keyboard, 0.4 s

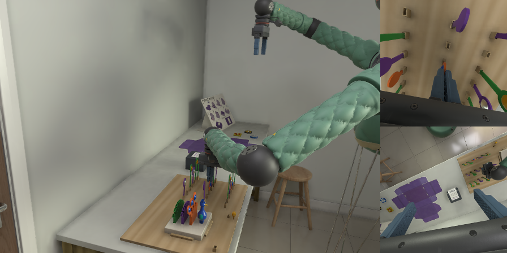R 342 24 1499, 0 100 0, -49 0 -87, 110. L 110 598 1266, -2 100 0, -95 -2 31, 2. Camera 688, 1 26 96, 100 -3 0

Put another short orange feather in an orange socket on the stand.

L> r17 s1 x2
